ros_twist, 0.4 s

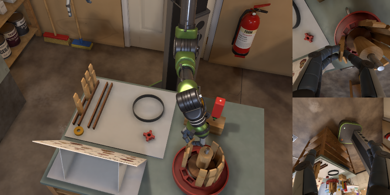R 389 -378 231, -19 25 -95, -96 -27 12, 126, tips 0 -75 146, 12 74 147, -12 74 147. L 352 673 210, 3 -7 -100, -25 96 -8, 6, tips 0 11 145, 12 -11 146, -12 -13 146. Base. Camera 802 1046 1233, -32 -51 -80, -85 52 0

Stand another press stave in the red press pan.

right_twist: {linear: {x: 0.000, y: 0.000, z: 0.000}, angular: {x: 0.00, y: 0.00, z: 0.00}}
right_gripper: {position: 0.126}
right_thumb: {thumb_x: 0.000, thumb_y: 0.000, thumb_z: 0.000}
right_index: {index_x: 0.000, index_y: 0.000, index_z: 0.000}
right_middle: {middle_x: 0.000, middle_y: 0.000, middle_z: 0.000}
left_twist: {linear: {x: -0.006, y: 0.004, z: -0.007}, angular: {x: -0.03, y: 0.00, z: 0.04}}
left_gripper: {position: 0.000}
left_thumb: {thumb_x: 0.000, thumb_y: 0.000, thumb_z: 0.000}
left_index: {index_x: 0.000, index_y: 0.000, index_z: 0.000}
left_middle: {middle_x: 0.000, middle_y: 0.000, middle_z: 0.000}
cmd_vel: {linear: {x: 0.000, y: 0.000}, angular: {z: 0.000}}
